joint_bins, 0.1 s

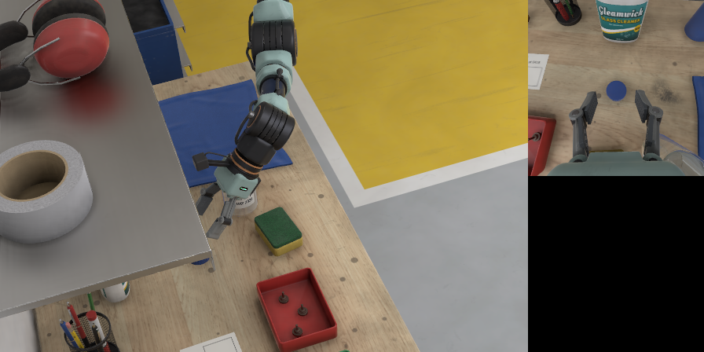R joints -71 50 53 -36 -83 -119, 350 585 87, 66 9 -75, 13 -99 0, 62. Torso joints 289. Base. Camera 504 1769 1321, -17 -70 -69, -95 31 -9

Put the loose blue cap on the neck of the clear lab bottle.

129 128 125 128 131 129 165 128 128 128 128
